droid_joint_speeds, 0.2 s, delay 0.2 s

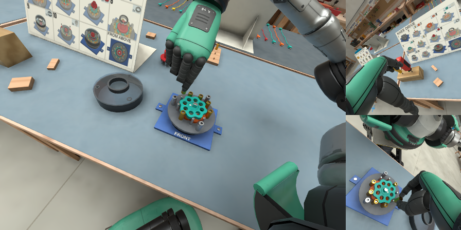R joints 118 64 -75 112 137 -100 -77, 412 -187 903, 4 1 -100, -71 70 -2, 1, tips 15 35 124, 16 56 126, 7 45 64, -10 42 57, -22 42 51. L joints 136 64 -62 101 95 -92 21, 530 256 1113, 17 -6 -98, -92 34 -18, 96, tips 15 12 123, 21 -106 124, 4 -106 125, -13 -107 122, -28 -104 102. Torso joints 81. Base. Head -26 35. Camera 234 -39 1086, 47 -36 -80, -41 -90 16

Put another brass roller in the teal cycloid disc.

[-0.03, -0.05, -0.03, -0.04, 0.00, -0.03, 0.02, 1.00, 0.000, 0.000, 0.000, 0.000, 0.000, 0.000, 0.000, 0.000, 0.000, 0.000, 0.000, 0.000, 0.000, 0.000, 0.000, 0.00, 0.00, 0.00, 0.00, 0.00, 0.00, 0.00, 0.00, 0.000, 0.000, 0.000, 0.000, 0.000, 0.000, 0.000, 0.000, 0.000, 0.000, 0.000, 0.000, 0.000, 0.000, 0.000, 0.000, 0.000, 0.000, 0.00, 0.00, 0.00]
